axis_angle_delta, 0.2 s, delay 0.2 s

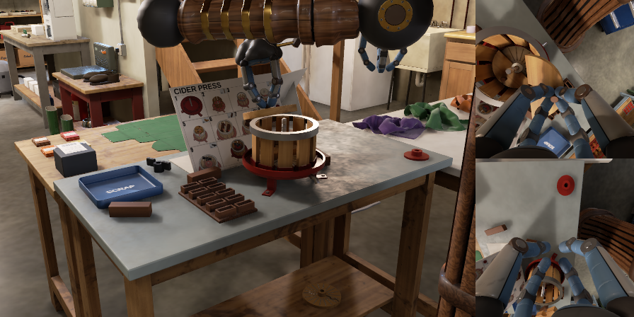R 496 -323 330, 1 0 -100, -64 77 -1, 31, tips 0 -25 179, 25 0 178, 0 25 179, -25 0 179. L 558 107 275, -31 3 -95, -95 -2 31, 10, tips 0 14 179, 15 0 179, 0 -16 179, -16 -1 179. Camera -432 1005 605, 73 -58 -35, -63 -78 -1

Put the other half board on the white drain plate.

right position: 0.0 0.0 0.0; gripper: 3.0; thumb: 0.0 -0.1 0.1; index: 0.0 0.0 0.0; middle: 0.0 0.0 0.0; ring: 0.0 0.0 0.0
left position: -0.6 -8.0 1.3; rotation: 0.33 0.08 0.94 31.9; gripper: 0.0; thumb: 0.0 -0.9 -0.4; index: -1.2 -0.1 -0.7; middle: 0.0 1.4 -0.8; ring: 1.2 0.2 -0.7
